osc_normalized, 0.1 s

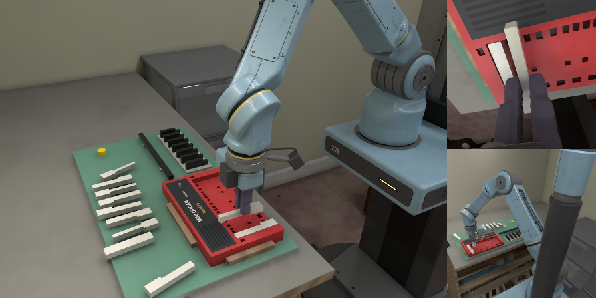R 572 142 79, 1 0 -100, 0 -100 0, 7. Base. Camera 855 626 514, -39 -78 -49, -90 44 0

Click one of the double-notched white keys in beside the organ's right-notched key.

[-0.035, 0.003, -0.034, -0.002, 0.005, 0.005, 1.00, 0.000, 0.000, 0.000]
